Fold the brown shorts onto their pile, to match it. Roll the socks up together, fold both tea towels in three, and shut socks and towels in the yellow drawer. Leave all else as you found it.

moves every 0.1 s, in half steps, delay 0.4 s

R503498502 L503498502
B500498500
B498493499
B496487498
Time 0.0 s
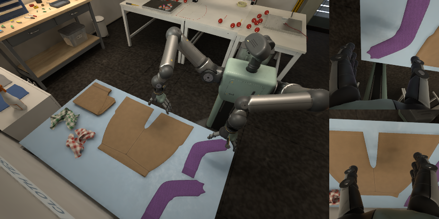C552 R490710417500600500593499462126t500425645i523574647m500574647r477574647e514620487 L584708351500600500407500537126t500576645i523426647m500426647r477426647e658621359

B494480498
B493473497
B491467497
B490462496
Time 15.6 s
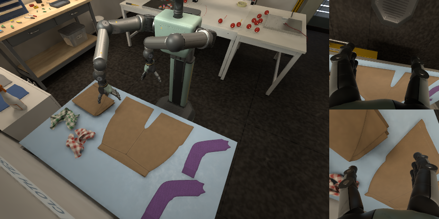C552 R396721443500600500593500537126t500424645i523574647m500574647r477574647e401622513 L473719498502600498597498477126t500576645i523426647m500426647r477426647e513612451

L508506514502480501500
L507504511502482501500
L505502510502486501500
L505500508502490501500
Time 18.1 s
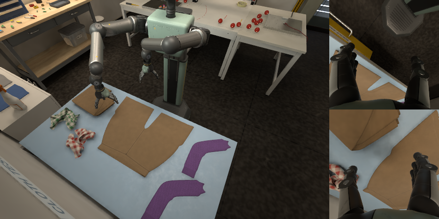C552 R391721427500600500586500550126t500424645i523574647m500574647r477574647e386623496 L461721499500600500596500526126t500576645i523426647m500426647r477426647e505615452

B526437565
B525439563
B525440561
B523443558
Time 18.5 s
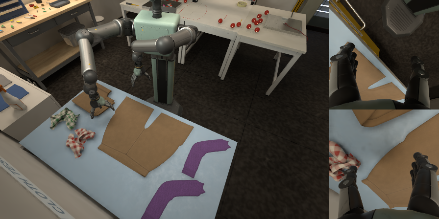C552 R390721405500600500575500566126t500424645i523574647m500574647r477574647e372623473 L444721489500600500590500544126t500576645i523426647m500426647r477426647e496615452

L503498502 B521448555
B519453549
B516460541
B513467534
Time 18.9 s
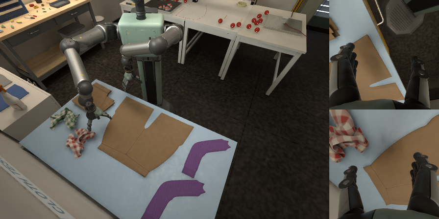C552 R391721386500600500564500577126t500424645i523574647m500574647r477574647e361622447 L431721478500600500581500558126t500576645i523426647m500426647r477426647e488615449

B509474527
B506483518
B503492509
hold
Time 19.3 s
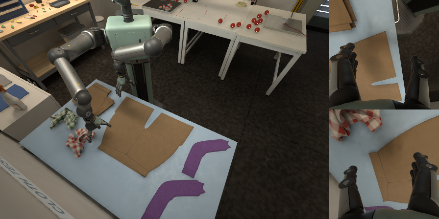C552 R396721369500600500551500586126t500424645i523574647m500574647r477574647e358622428 L421721466500600500572499570126t500576645i523426647m500426647r477426647e483615447

hold
R501502503t500503500i500498500m500498500r500498500 L501502503t500497500i500503500m500503500r500503500
R499508502t500507500i500494500m500494500r500494500 L497508501500498500500t500494500i500506500m500506500r500506500
R497514501t500510500i500491500m500491500r500491500 L498514499t500491500i500509500m500509500r500509500
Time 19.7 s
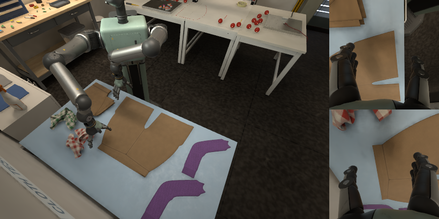C552 R397721366500600500548500588126t500424645i523574647m500574647r477574647e357622424 L419721463500600500569500572126t500576645i523426647m500426647r477426647e482615446

R499516502t500511500i500490500m500490500r500490500 L500516500500498500500t500490500i500510500m500510500r500510500
R502516504t500510500i500490500m500490500r500490500 L502518504500496500500t500490500i500510500m500510500r500510500
R503514507t500508500i500490500m500490500r500490500 L502516504t500492500i500510500m500510500r500510500
R501516505t500506500i500489500m500489500r500489500 L501516503499498502500t500494500i500511500m500511500r500511500
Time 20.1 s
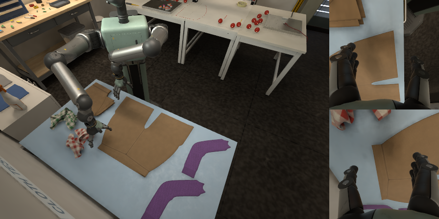C552 R397723366500600500548500588119t500430645i523568647m500568647r477568647e357623423 L419723463500600500569500573120t500570645i523432647m500432647r477432647e481617446

R501516503t500506500i500489500m500489500r500489500 L501518503499496502500t500494500i500511500m500511500r500511500
R501516503t500506500i500489500m500489500r500489500 L501518503500496500500t500494500i500511500m500511500r500511500
R501516503t500507500i500489500m500489500r500489500 L499516502t500492500i500511500m500511500r500511500
R501516503t500508500i500489500m500489500r500489500 L499516502500498500500t500492499i500511500m500511500r500511500
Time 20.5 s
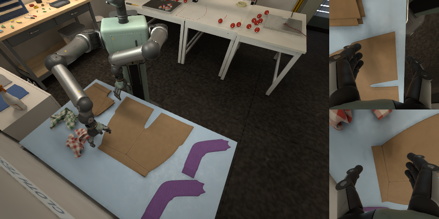C552 R397727366500600500548500588097t500441645i523555647m500555647r477555647e357626423 L419727463500600500567500574098t500560646i523445647m500445647r477445647e480620446

R501516503t500509500i500490500m500490500r500490500 L501518503500496500500t500491499i500505500m500505500r500505500
R500516504t500510500i500495500m500495500r500495500 L502518504t500490500i500505500m500505500r500505500
R500516504t500510500i500497500m500497500r500497500 L502516501499498502500t500490500i500504500m500504500r500504500e505524496
R501516503t500510500 L500516500497496501500t500490500e509532493
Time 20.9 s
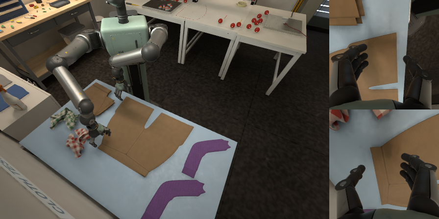C552 R397731366500600500548500588077t500447645i523542647m500542647r477542647e358628423 L419731463500600501565500576077t500553646i523458647m500458647r477458647e479623445

R501516503t500501499i500497499m500497499r500497499 L501518503t500498500e502534497
R501516503t500510499i500492499m500492499r500492499 L501518503500498500500t500489499i500508499m500508499r500508499
R500516504t500502500i500499500m500499500r500499500 L501516503500496500500t500498500i500501500m500501500r500501500
R501516503t500504500i500499500m500499500r500499500 L501516503t500496500i500501500m500501500r500501500e501522498
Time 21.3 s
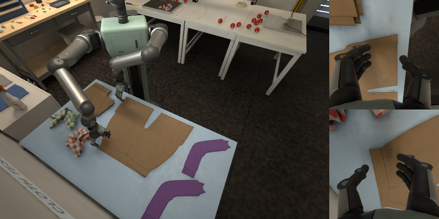C552 R397735367500600500548500588061t500458645i523537647m500537647r477537647e358630422 L419735463500600500563500577062t500543645i523463647m500463647r477463647e479628444

R501516503i500504500m500504500r500504500 L501516503500498500500t500501500i500497500m500497500r500497500e507530497
R501516503 L502516501500496500500t500500499e509530496
R502516504i500502500m500502500r500502500 L502518501t500500499
R501516505 L501518503500498500500t500499500e503526499
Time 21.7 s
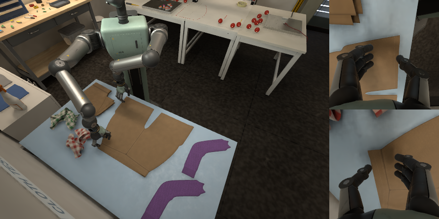C552 R397739367500600500548500588052t500462645i523533646m500533646r477533646e358633422 L419739463500600500562500579053t500537645i523467647m500467647r477467647e479633444

R500516504 L498516503499496502500t500500501
R501512503 L499512502
R502506501 L502508501
L502504504500500500500
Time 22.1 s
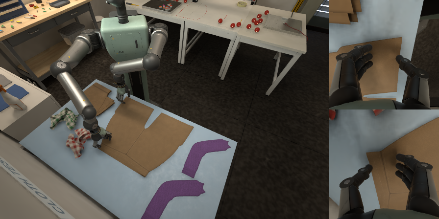C552 R397743367500600500548500588055t500463645i523535646m500535646r477535646e359636422 L419743463500600500560500580055t500537644i523464647m500464647r477464647e480639444

hold
L501498503
hold
hold
